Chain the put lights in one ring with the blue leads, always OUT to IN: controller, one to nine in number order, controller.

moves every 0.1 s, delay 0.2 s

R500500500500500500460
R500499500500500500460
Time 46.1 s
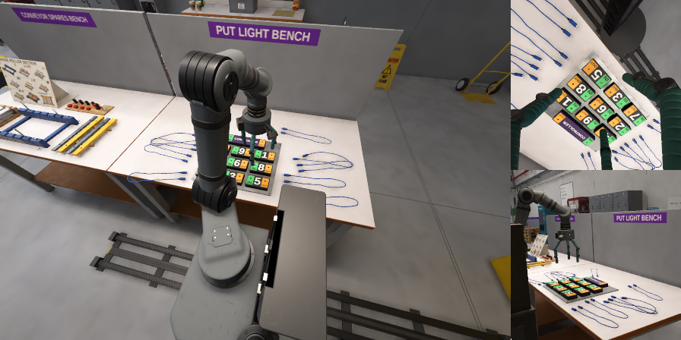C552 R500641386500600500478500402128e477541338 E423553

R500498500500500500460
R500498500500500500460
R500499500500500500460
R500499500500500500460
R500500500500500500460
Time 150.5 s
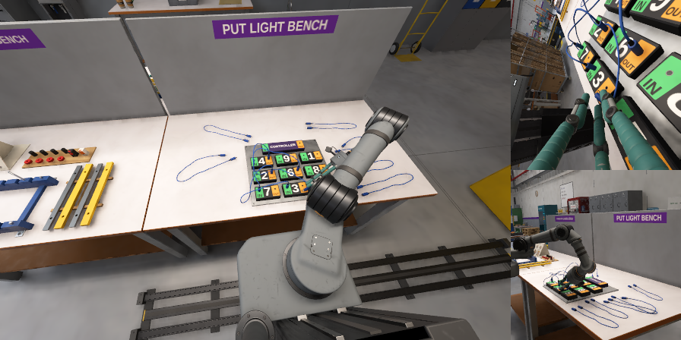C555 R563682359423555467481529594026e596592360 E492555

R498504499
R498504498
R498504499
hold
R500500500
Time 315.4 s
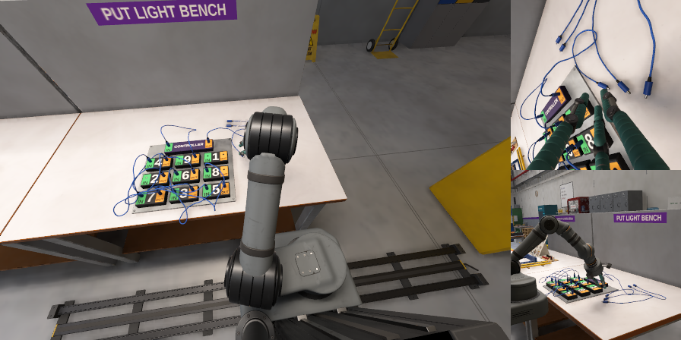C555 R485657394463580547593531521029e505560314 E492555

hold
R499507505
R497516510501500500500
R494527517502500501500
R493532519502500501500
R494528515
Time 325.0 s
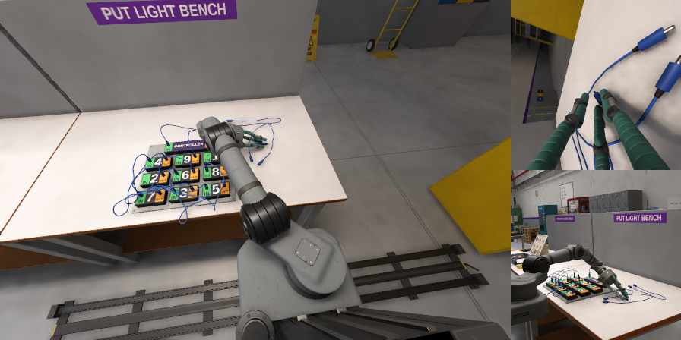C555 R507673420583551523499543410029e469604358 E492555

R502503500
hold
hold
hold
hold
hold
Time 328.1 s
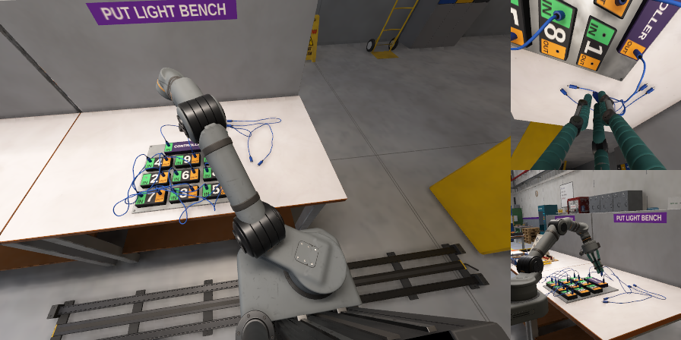C555 R458641400531591527412517543017e467565331 E492555

R466509486519522516500
R473519489515518513500
R481524492511513509500
R489521496507508506500
R494514498503504503500
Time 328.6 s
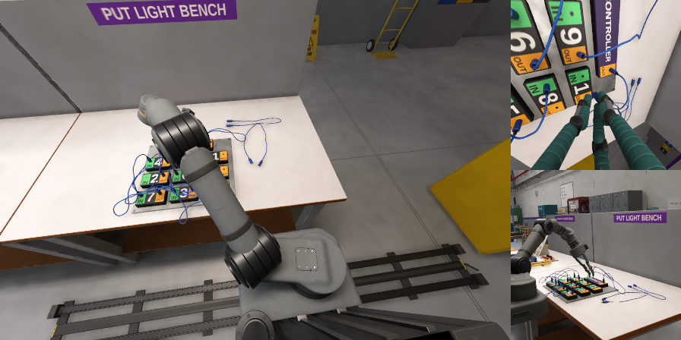C555 R441648393521587545434478572017e461565315 E492555

R498506499501501501500
hold
hold
hold
hold
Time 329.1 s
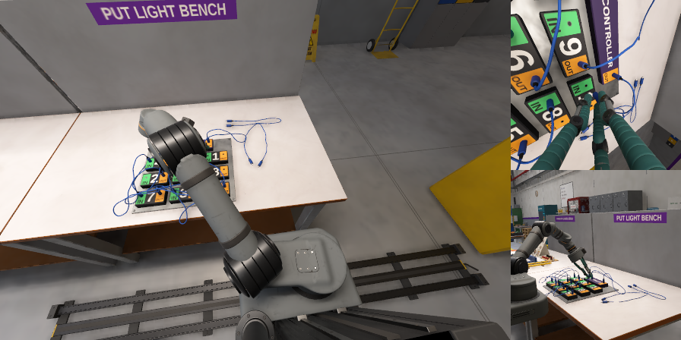C555 R440652392520586547437474573017e460567314 E492555

R499505500499500497500
R498510500499500495500
R497515500499500494500
R498516500499500494500
R499513500
R500507500
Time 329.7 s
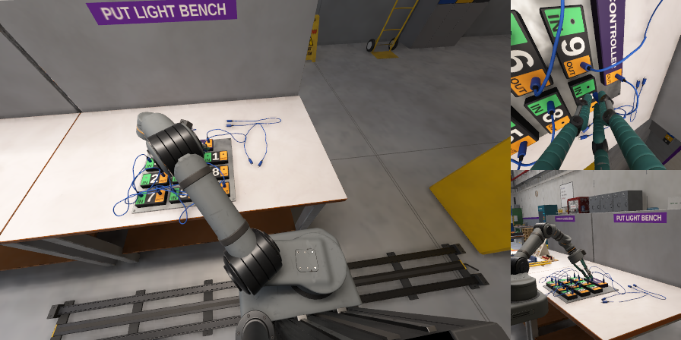C555 R439656392526585546435481574017e455573317 E492555

R501503500
hold
R500500500
hold
hold
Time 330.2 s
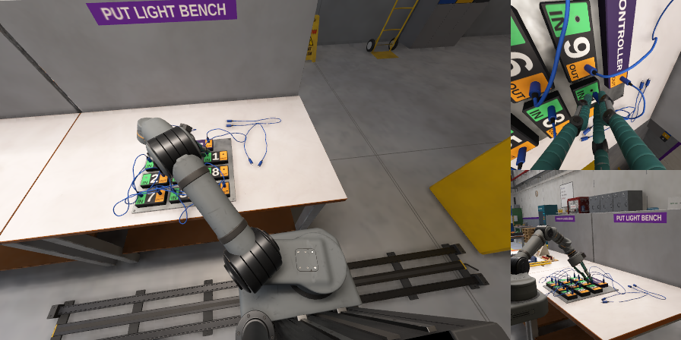C555 R439659392528585546435482573017e455574317 E492555

R500500500
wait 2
R500502499
R500504499
R500505499
R500506500
R500508500
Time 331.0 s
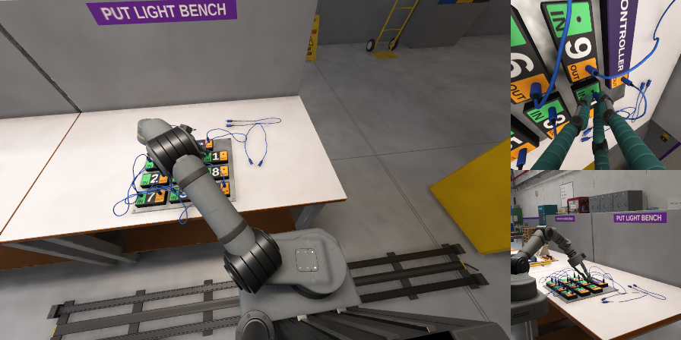C555 R439661392528585546435482573017e454574317 E492555

R502512499499500499500
R502514499
R502515499
R503515499
hold
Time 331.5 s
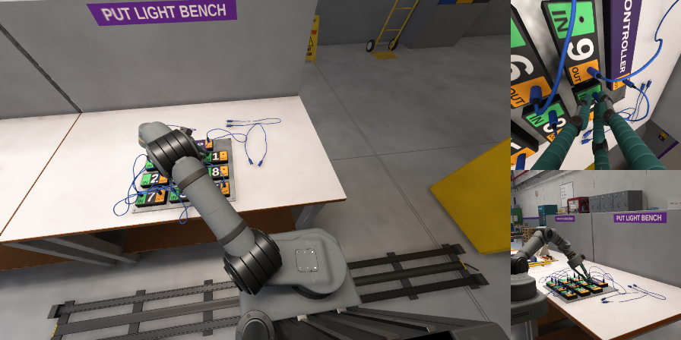C555 R438663393528584547434481573017e453576318 E492555

hold
hold
R501506499497501500512
R500502500
R500500500
R500498500
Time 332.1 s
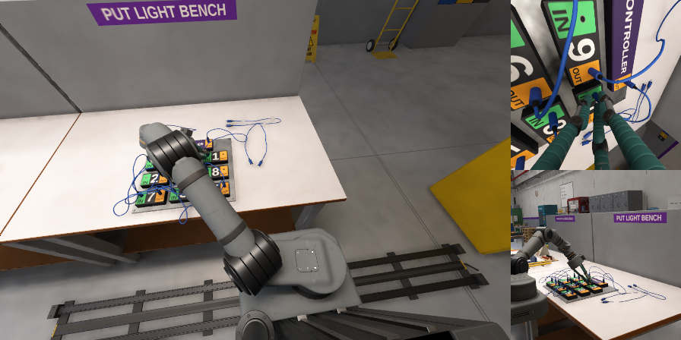C555 R439664392528584546434481573020e453576318 E492555

R499496498
R498490497
R498480495499500500500
R500470493497499500500
R507462495493497499500
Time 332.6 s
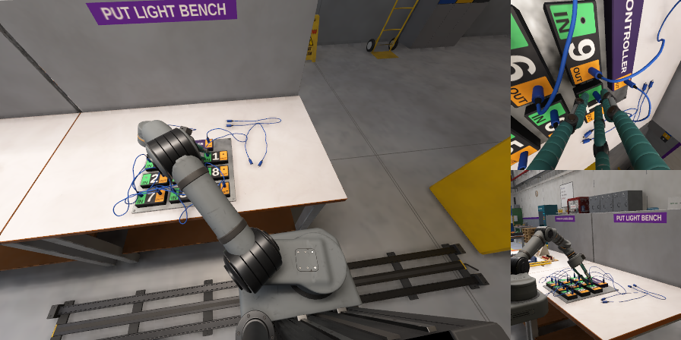C555 R438660391528585545434483573029e454573317 E492555

R517459500489495499500
R530468504483491499500
R541479506478488500500
R549490507474486501500
R553497507472485502500
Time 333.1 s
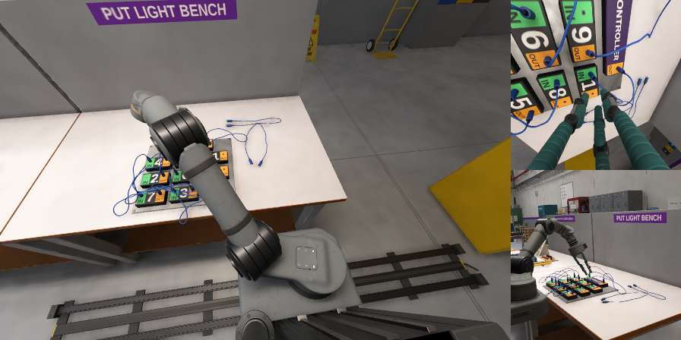C555 R447642390525592530426498568029e466561324 E492555

R555501508471484504500
R555503507472483506500
R552509507475485507500
R546517506478487507500
R538527504483490506500
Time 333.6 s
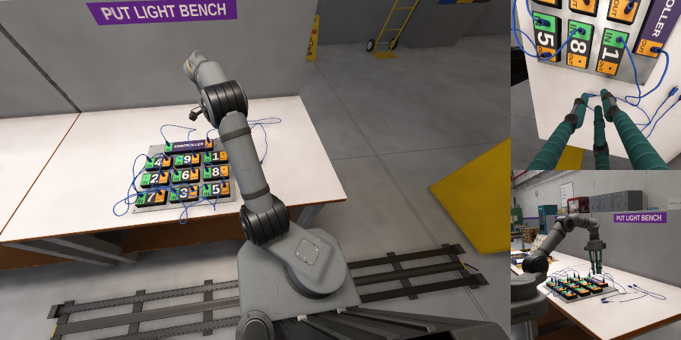C555 R476641394516598488410519538029e487564350 E492555

R530532503488492505500
R520526501492495504500
R512516501496497502500
R506508501
R501503500500500500500
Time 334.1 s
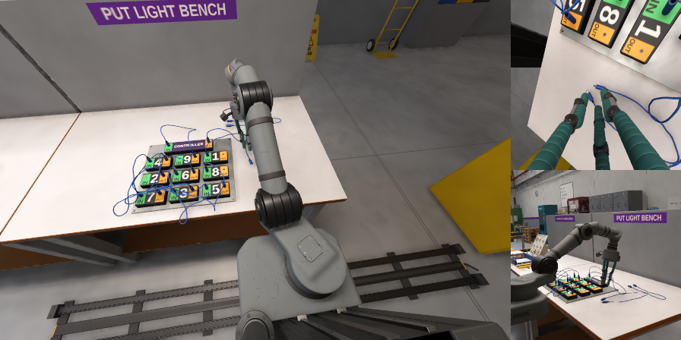C555 R492654395510593466403518519029e498574364 E492555

hold
R500499500
hold
hold
hold
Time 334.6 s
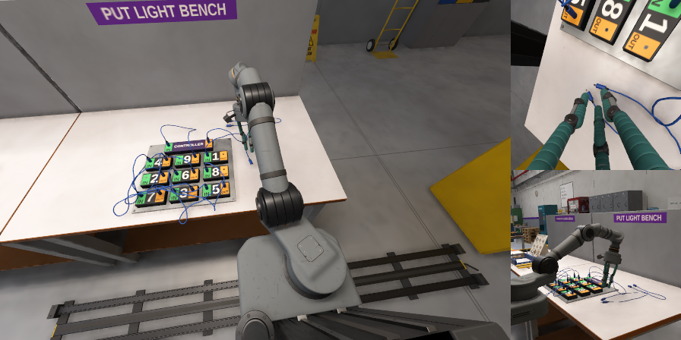C555 R493655396510593465403517518029e498575365 E492555

R500508497500499500500e495503497
R501517493500497500500
R500528487501496500500
R501535485502495500500
R502532487502496500500
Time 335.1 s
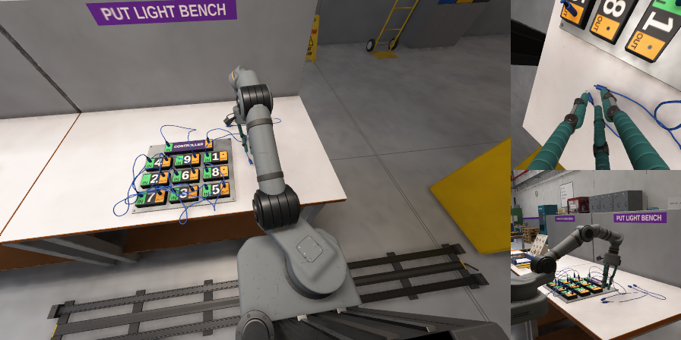C555 R493660394511593466403517516029e496575362 E492555

R501522492501498500500
R501513496
R501507498
hold
hold
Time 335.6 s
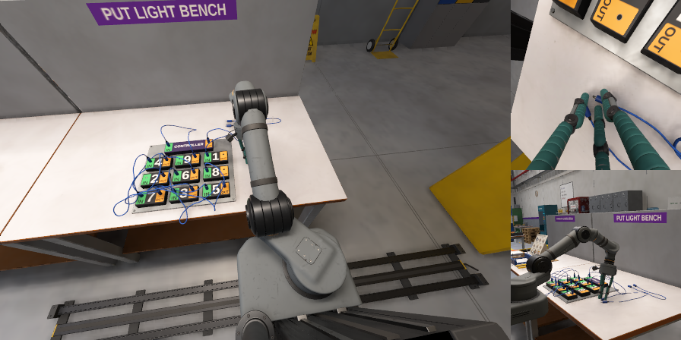C555 R494674388512594468402517512029e494577360 E492555

hold
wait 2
R500501500
R500502500
R500502500
R500500500
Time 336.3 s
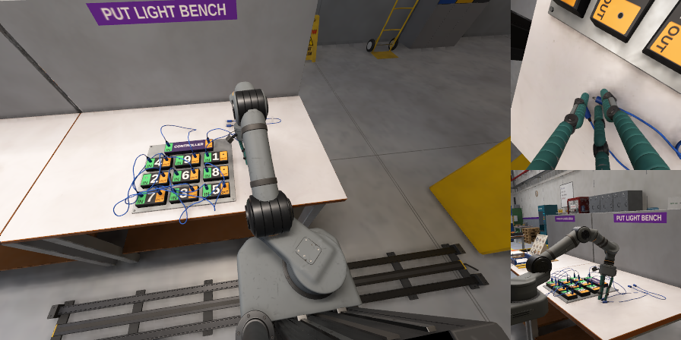C555 R494674388512594468402517512029e494577360 E492555

hold
hold
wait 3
R500501501500499499478
R500502501
R501503500
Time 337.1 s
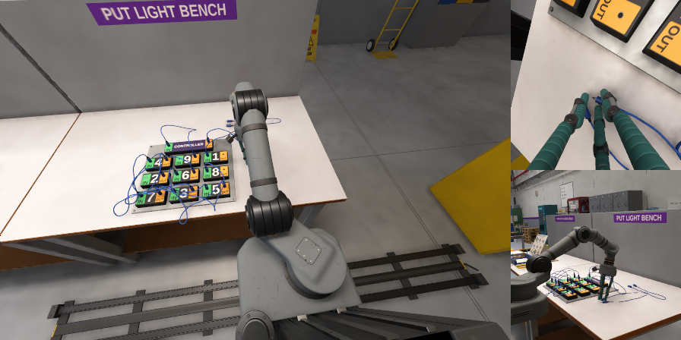C555 R494674388513594468402517511028e493577360 E492555

hold
hold
hold
R500501500
hold
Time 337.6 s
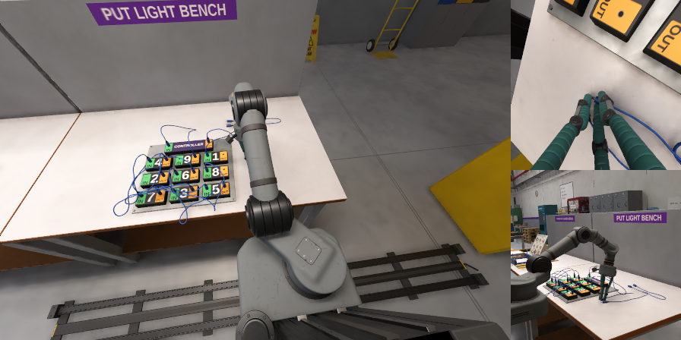C555 R494674388513594468402518511017e493577361 E492555

hold
R500498500
R502494501500498500500
R506487505500493501500
R512483511500486501500
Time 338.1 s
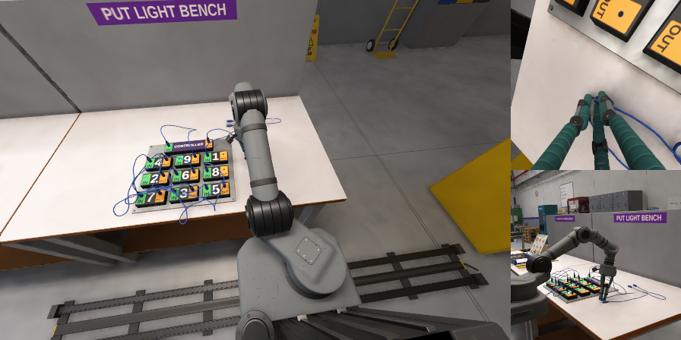C555 R494673389514594468402518510016e494577360 E492555

R522484521500477500500
R532487529500470500500
R539493535500468500500
R542497539500468500500
R543500540500469500500
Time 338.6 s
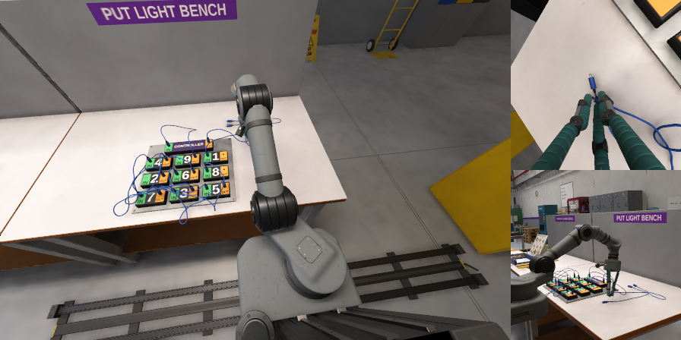C555 R508666401525594477407517467016e499575364 E492555

R542503539501471500500
R537509533501474500500
R528514526501479500500
R518517517501486500500
R508516509501493500500
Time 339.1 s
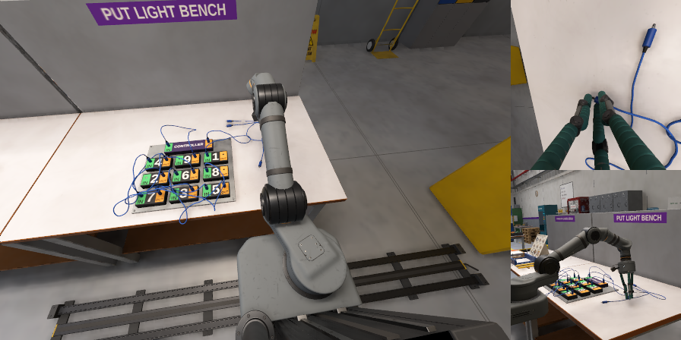C555 R529669419533594492435517426016e509579370 E492555

R503510503501497500500
R500505500
R500502500500500500500
hold
R500500500
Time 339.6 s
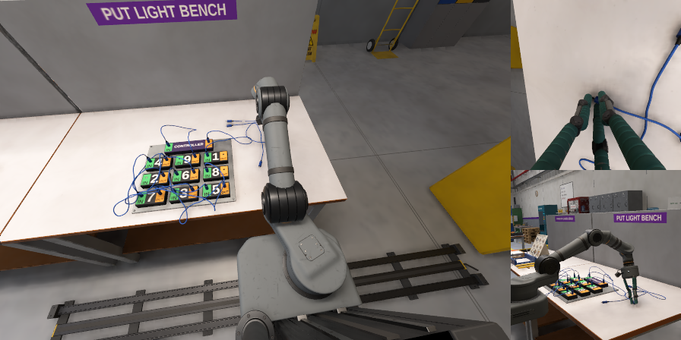C555 R531674422534594495440517422016e510581372 E492555

hold
hold
R500500500500500500513
hold
hold
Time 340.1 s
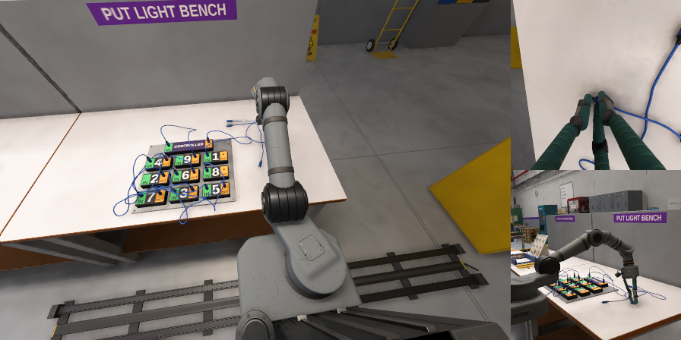C555 R531674422534594495440517422017e510581371 E492555

hold
hold
hold
hold
hold
